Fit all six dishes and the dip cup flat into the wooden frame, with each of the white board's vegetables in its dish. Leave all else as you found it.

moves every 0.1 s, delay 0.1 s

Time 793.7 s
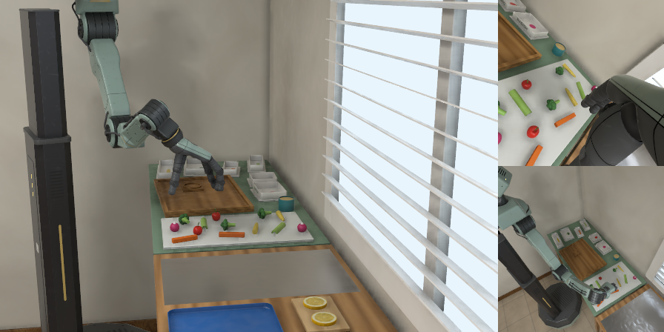C515 R459642732500600500589500545115t519487648i527625649m505626650r484626645e397612786

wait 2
Ri501500500m501500500r500488501
Ri502500500m502500500r500451492
Ri503500500m502500500r502430465
Rm502500500r503439437
Rr504470444
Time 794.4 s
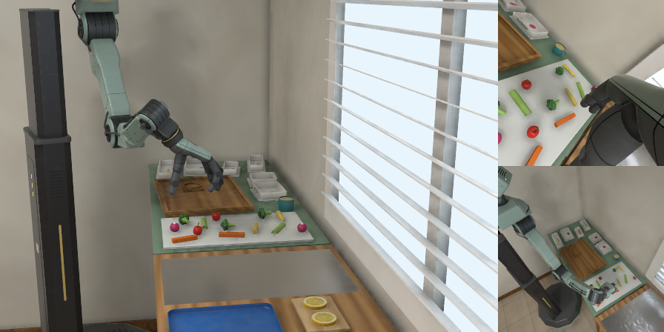C515 R459642732500600500589500545115t519487648i530625649m507626650r483564625e397612786

hold
Rr500500491
Rr500500497
R504501508
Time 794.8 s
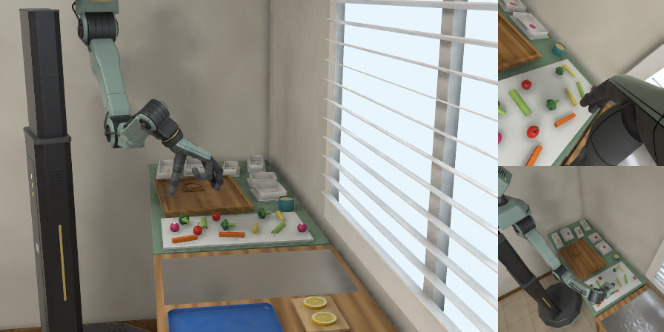C515 R459642732500600500589500545115t519487647i530625649m508626650r487548581e397612786

R509504520500501500500
R515507534500502500500
R521509547500503500500
R524510553500503500500
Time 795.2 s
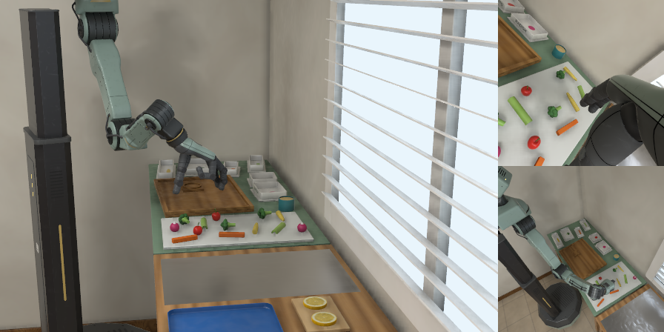C515 R464644743500600500590500543115t519487647i530625649m508626650r487548580e398618797

R525511554500503500500
R525511554500503500500
R525511554501503500500
R525511554501503499500
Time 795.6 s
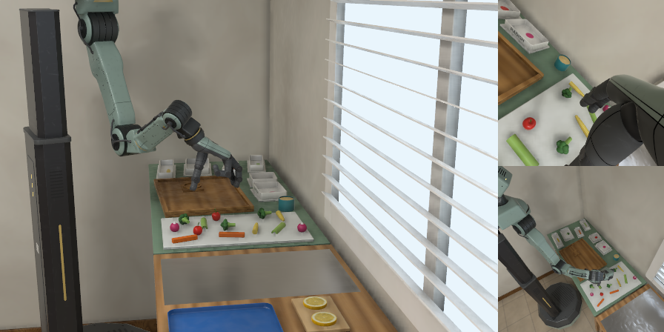C515 R475649768499600499592501539115t519487647i530625649m508626650r487548580e397625813

R524511554500503499500
R524511554500503499500
R525511554501502499500
R525511554501502499500
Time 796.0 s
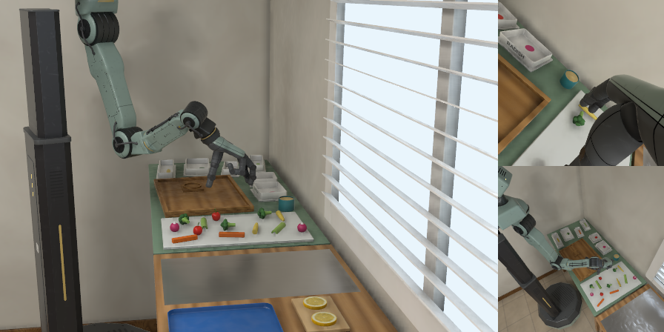C515 R486654792500600499594501534115t519487647i530625649m508626650r487548580e395629825

R525510553500503500500
R525511554500503500500
R525511554501503499500
R525511554501503499500
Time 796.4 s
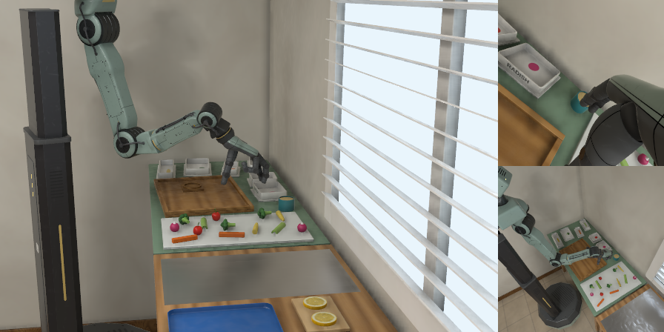C515 R497659816499600499595501530115t519487647i530625649m508626650r487548580e395630834

R525511554500503499500
R525510553500503499500
R524511551501503499500
R524512549501503499500
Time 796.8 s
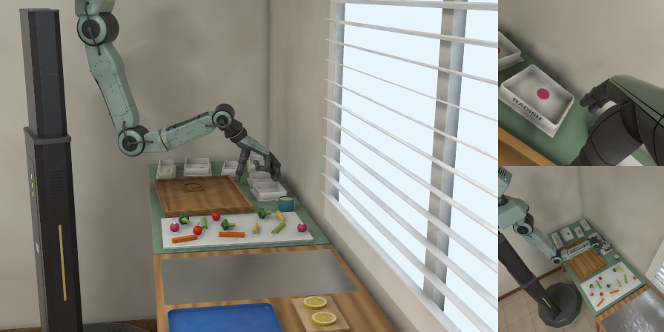C515 R507664841499600499597501525115t519487647i530625649m508626650r487548580e399630840

R523512547
R518513539500502499500
R513514527
R507511514
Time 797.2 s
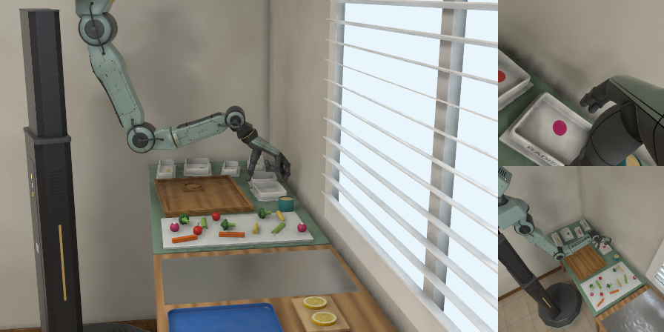C515 R516669860499600499598501522115t519487647i530625649m508626650r487548580e404628846

R503504504
hold
hold
R500501500i500499500
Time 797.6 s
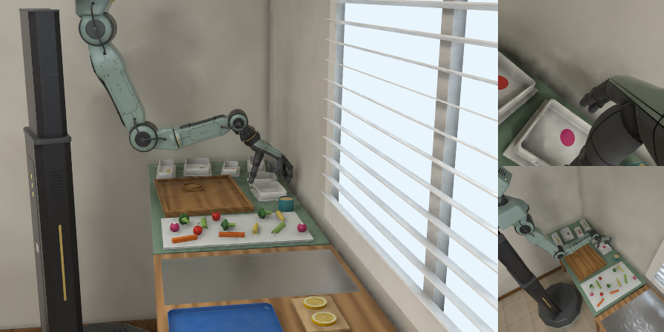C515 R517671862500600500598500522115t519487647i530625649m508626650r487548580e404628846

R500507499t500503501i500494501m500496500
R499514499t500505501i500493501m500495500
R499516499500501500500i500494500m500495500
R500515500t500504501i500495500m500495500
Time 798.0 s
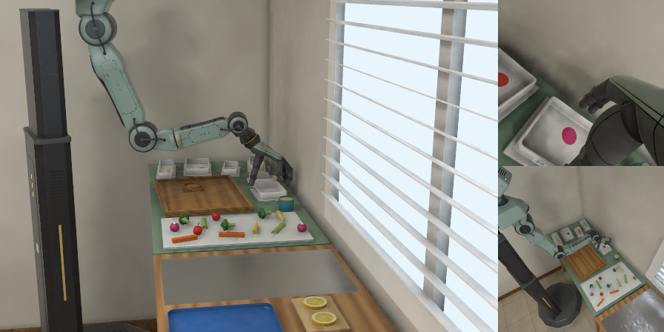C515 R517676862500600500598500521111t520491649i530618650m508622650r487548580e403628846

R500509500t500505500i500496500m500495500
Rt500505500i500501500m500495500
Rm500495500
Rt500504500m501500500
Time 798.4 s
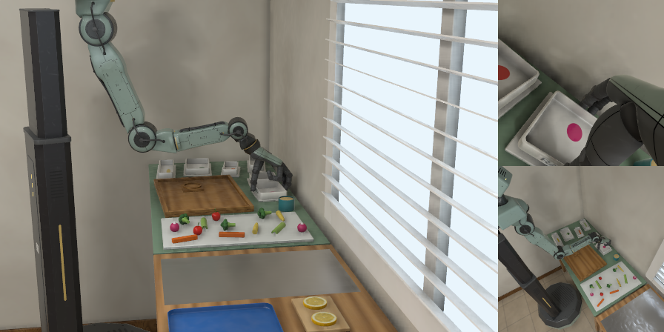C515 R517679862500600500598500521101t520497649i530617650m508617650r487548580e403628846

Rt500505500
Rt500503500i500498500m500498500
Rt500507501i500495501m499494500r500501498
Rt500513501i500492501m499490500r500500496
Rt500515501i500492501m500490500
Rt500517501i500492501m500490500r500500496
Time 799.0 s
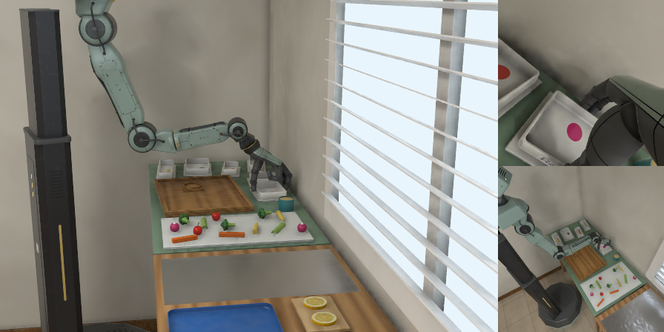C515 R517679862500600500598500521098t520499649i530615650m508615650r487549577e403628846

R500497500r500500497
R498485501r500500497
R492471504r500500497
R475466513
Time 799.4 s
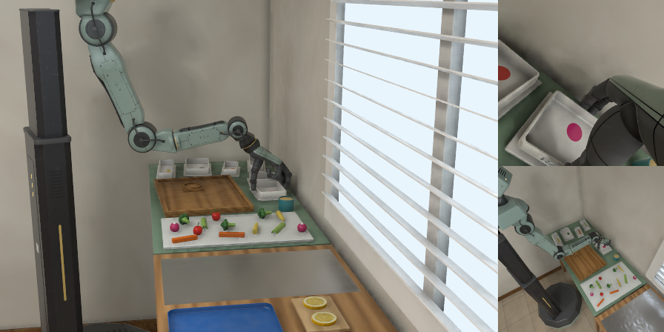C515 R516675862500600500598500521097t520499649i530615650m508615650r487548573e402629846

R458469521500499500500r500501497
R448479526
R444489528
R444497528500499501500r500501498
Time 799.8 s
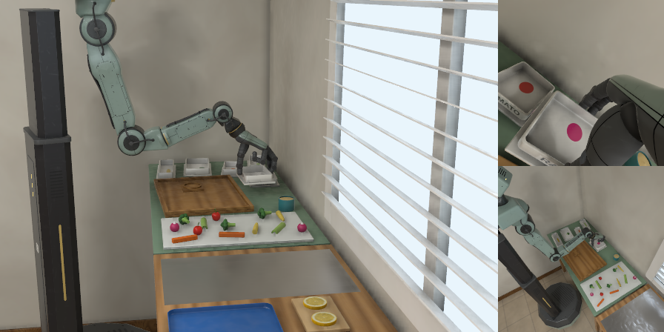C515 R497664871501600500598499521097t520499649i531615650m508615650r487549570e385633847

R445501528
R447504527501499501500
R451507524r499502499
R464512518500499501500
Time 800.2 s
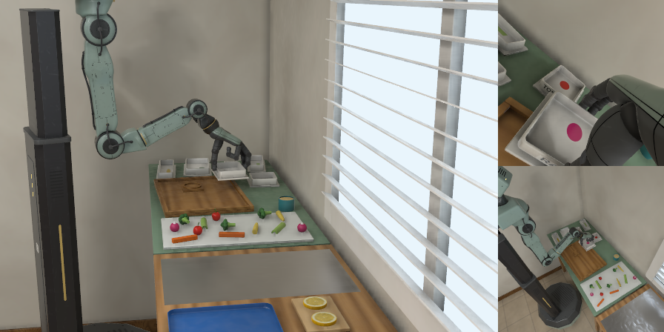C515 R473664883501600500597499522097t520499649i531615650m508615650r487550568e366634843

R479516511
R491512505501499501500
hold
hold
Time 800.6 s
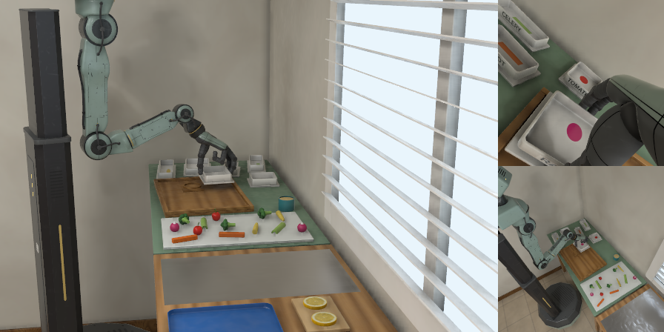C515 R465670887500600500597500524097t520499649i531615650m508615650r486552567e361634840

hold
R499502500
R499506501
R500506501
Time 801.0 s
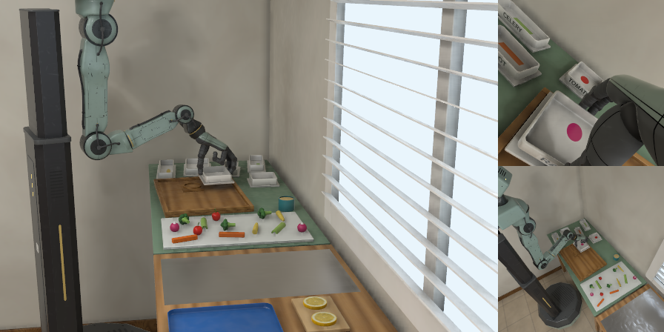C515 R465671887500600500597500524097t520499649i531615650m508615650r486552567e361634840

R501505500
R501504500
R502503501
R502503501500501499500
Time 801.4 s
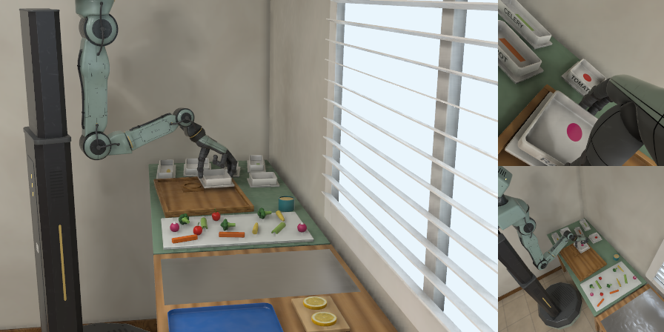C515 R465673887500600500597500524097t520499649i531615650m508615650r486552567e361634840

R500505501
R499505501500500500500
R500503501
R500500501
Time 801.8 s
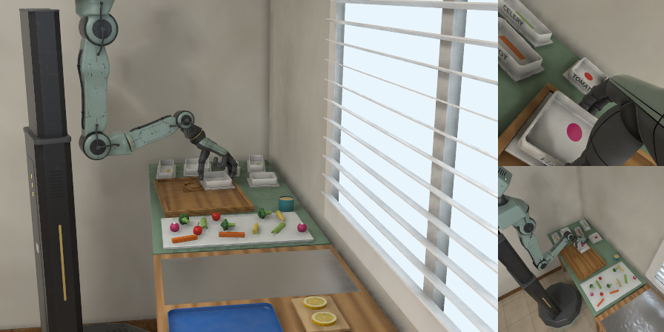C515 R465676888500600500597500523097t520499649i531615650m508615650r486552567e360634840

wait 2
R500500500t501508501i500496501m500495500
Rt501500500i500499500m500499500
Rt500499500i500501500m500501500
hold
Rt500500501i500501500m500501500
R499499500t500499500i500501500m500502500
R499496500t500499500i500502500m500502500
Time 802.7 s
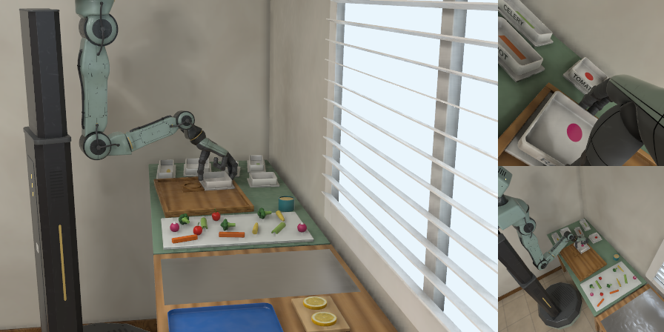C515 R465676888500600500597500523101t520497649i531617650m508617650r486552567e360634840

R500492500
R500485500r500500501
R500479500t500499500i500499500m500499500r500498505
R500478501r500499506
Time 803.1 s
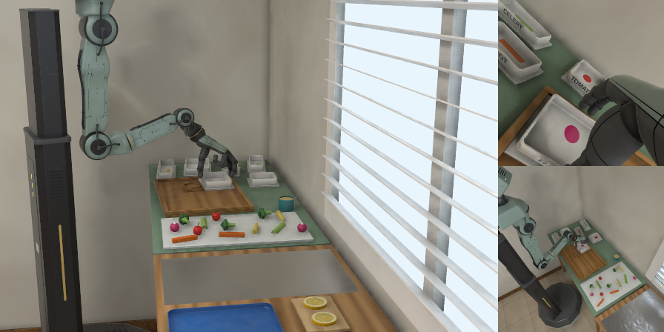C515 R465671888501600500597499523104t519496649i531619650m508618650r486552568e362634840

R500483500r500499506
R500491500r501499506
R500497500r501498505
Rr500498505
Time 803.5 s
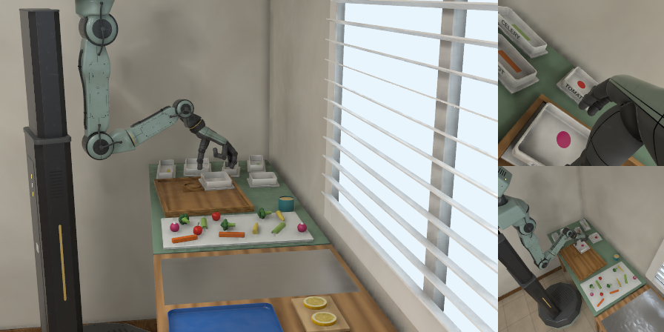C515 R465664888501600500597499523104t519495649i531617650m508618650r486550576e363634841

Rr500499503
R501500502t500502500i500498500m500498500
R503501512500501500500t500505500i500495500m500495500
R505502524500503500500t500509500i500492500m500491500
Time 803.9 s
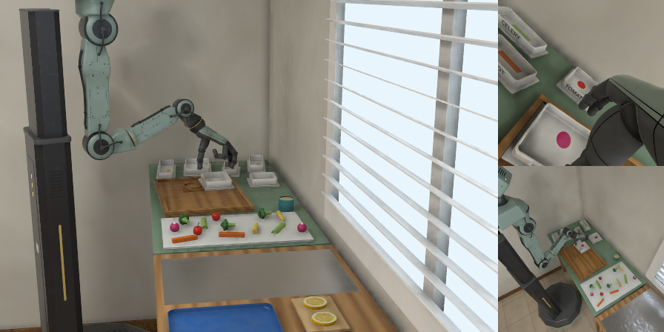C515 R466664889500600500597500523101t519496649i530616650m508617650r487548580e364634842

R509502538500505500500t500505500i500495500m500495500
R511503549500506500500t500505500i500495500m500495500
R512503554500506500500t500501500i500499500m500499500
R512503554500506500500t500505500i500498500m500497500r500500499
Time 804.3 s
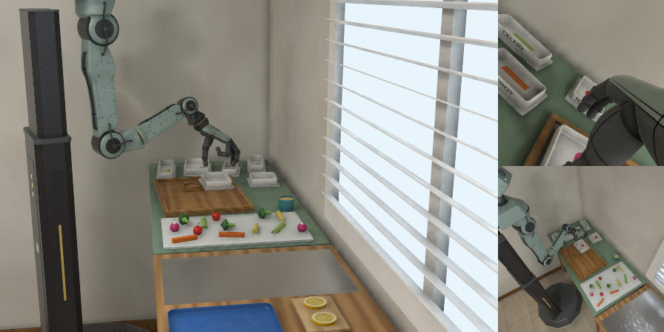C515 R469666907500600500599500515087t520503649i530609650m508609650r487548580e376634850

R512503553500506500500t500501500m500499500r499500500
R512503551501506500500t500501500r499500500
R511504549501506500500t500507500i500496500m500496500r500500499
R510506545501506500500t500501500i500499500m500499500r501500500
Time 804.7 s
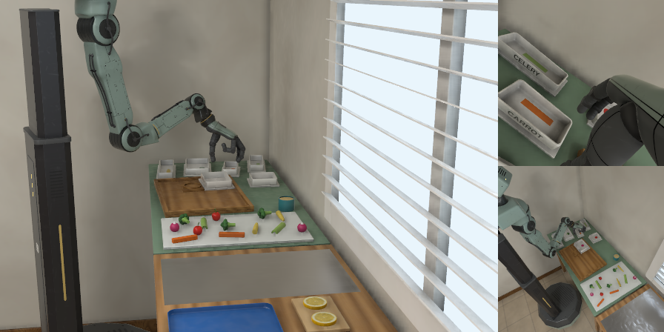C515 R474667931500600500600500505083t520506649i530608650m508608650r486548580e389630866

R507509533501504500500t500503500i500498500m500498500
R505510521500502500500t500497500
R502506509
R501501502501500499500
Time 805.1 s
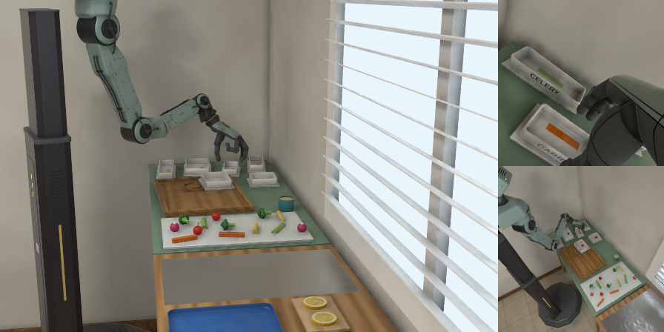C515 R477671944499600499600501499079t520508649i530605650m508606650r487548579e393626875

hold
hold
R500507500t500501500i500498500m500498500
R500514500t500505500i500495500m500495500
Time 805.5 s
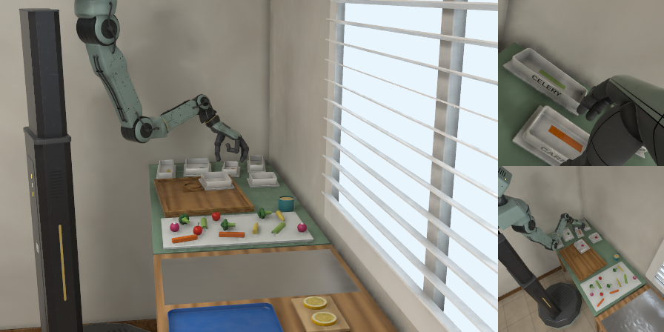C515 R477672944500600500600500500080t520507649i530605650m508605650r487548579e393627874

R500517499
R500515499i500495500m500495500
R500509500t500504500i500495500m500495500
Rt500504500i500495500m500495500
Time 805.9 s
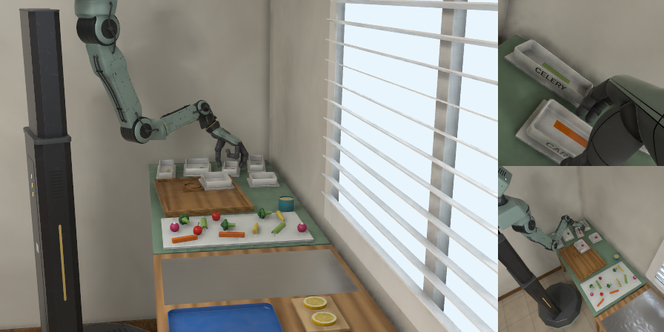C515 R477679944500600500600500500070t520511649i530600650m508600650r487548579e393627873

R499500500t500504500i500495500m500495500
Rt500504500i500495500m500495500
Rt500504500i501500500m501500500
Rt500499500i501500500m501500500
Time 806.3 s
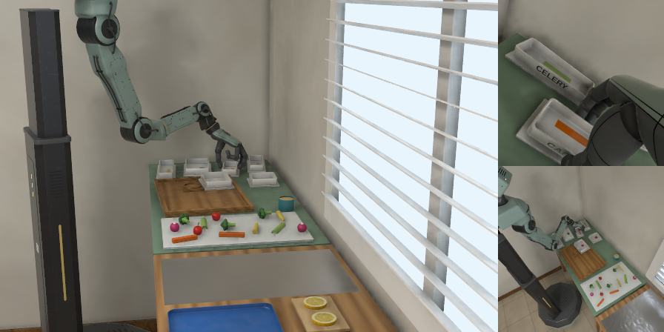C515 R477679944500600500600500500060t520515649i530594650m508594650r487548579e392627873

Rt500505500i500498500m500498500r500500499
Rt500511499i499494500m500494499r500500497
Rt501516498i499492499m499492498r500500496
hold
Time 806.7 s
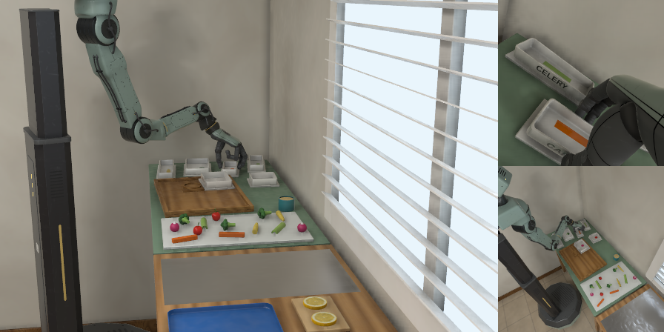C515 R477679944500600500600500500058t520517649i531594650m508594650r487548578e392627873

R500497500t501516498i500491499m500491498r500500497
R500485499r500500497
R499471498500499500500r500500497
R493462492500492500500r500501497
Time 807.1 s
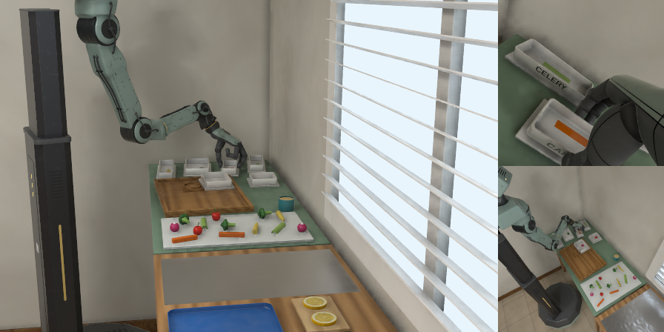C515 R477675944500600500600500500057t520517649i531593650m509593650r487548574e392627873

R486461484500485500500r500501497
R480470477500479500500
R475482472500473501500r500501497
R472492469500470501500
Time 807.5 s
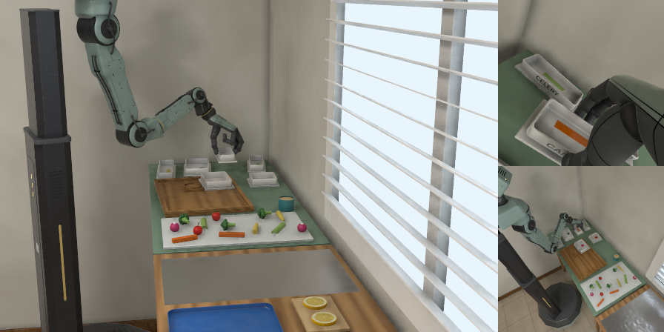C515 R470660936500600500597499525057t520517649i531593650m509593650r487549570e385631862

R472497468500470500500
R472500468500470500500r499502499
R472501468500470501500
R472500468499470501500
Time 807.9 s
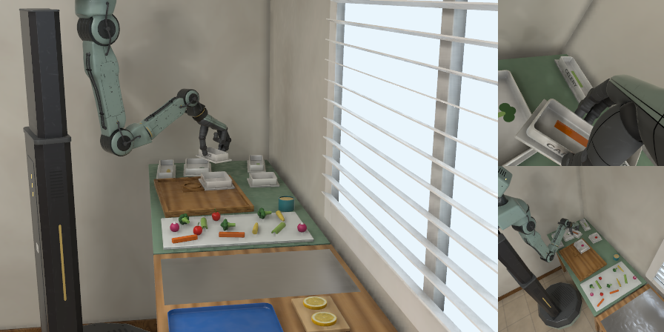C515 R458659922501600500575499566057t520517649i531593650m509593650r486551568e374634848

R472500469500470500500
R472500469500470501500
R472500468499470501500
R472501468499470501500
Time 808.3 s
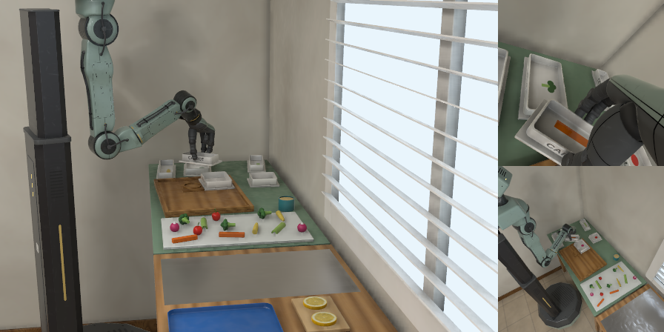C515 R446659908501600500537499593057t520517649i531593650m509593650r486552568e366634843

R472502469500470501500
R472506469499470501500
R473513470499471501500
R480520478499478502500
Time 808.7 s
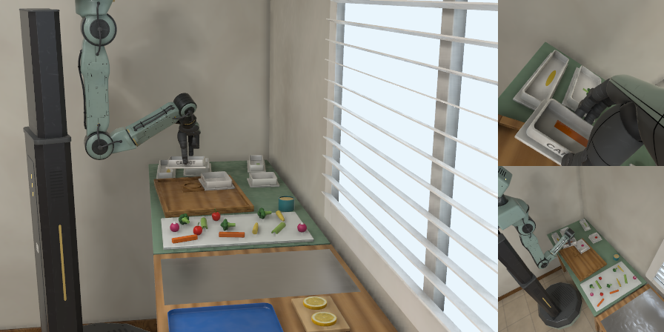C515 R433661894502600501492500600057t520517649i531593650m509593650r486552568e362634842

R489525488499489502500
R496520495499496501500
R499508499
hold
